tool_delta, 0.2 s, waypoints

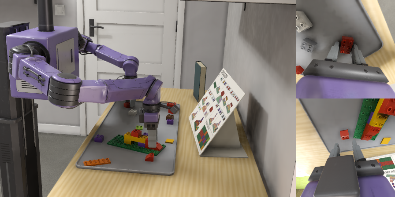R 36 572 1252, 7 100 -1, 11 0 99, 42. L -77 629 1859, 0 100 0, -52 0 86, 42. Base. Camera 655, 1 31 95, 100 -3 0

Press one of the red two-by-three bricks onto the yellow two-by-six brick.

R515498523499497500500 L500500501500500500460 B500500500
